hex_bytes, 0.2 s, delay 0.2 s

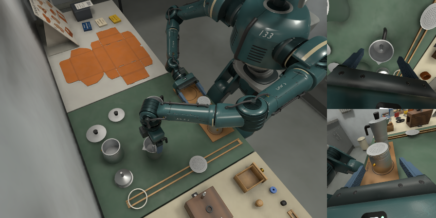R 158 836 652, 55 34 -76, -81 0 -59, 98. L -41 779 398, 0 100 0, 48 0 -88, 96. Base. Camera 1674, 0 82 58, 100 0 0

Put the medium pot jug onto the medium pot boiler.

8047E196B8008008001C88067F48FF800800800217800800800
